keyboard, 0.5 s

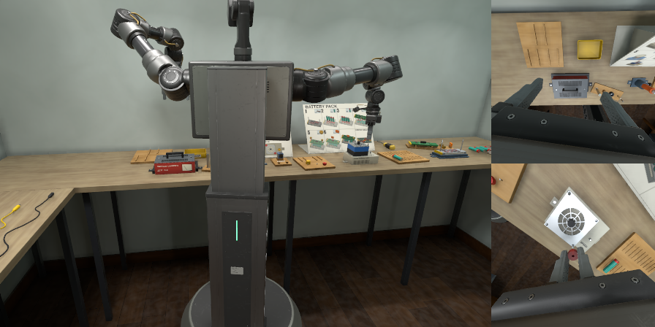R 644 408 1571, 1 100 0, 44 -1 90, 18. L -353 217 1612, 0 100 0, 100 0 -8, 110. Base. Camera 1356, 0 34 94, 100 0 0

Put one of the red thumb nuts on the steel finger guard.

R> f16 k1 x18
